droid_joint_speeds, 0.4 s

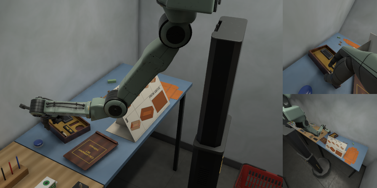R joints -19 28 63 -42 -95 113, 677 42 96, 21 -6 -98, -4 -100 5, 16, tips 19 32 148, 20 81 150, 8 52 90, -14 48 80. Torso joints 830. Base. Camera -181 1058 1093, 29 -79 -54, -94 -35 2

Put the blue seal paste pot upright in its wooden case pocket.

[0.06, -0.12, 0.32, 0.13, 0.35, -1.13, 0.80, 0.000, -0.008, 0.000, -0.001, 0.008, 0.000, 0.000, 0.000, 0.000, 0.000, 0.000, 0.000, 0.000, 0.000, 0.000, 0.000]
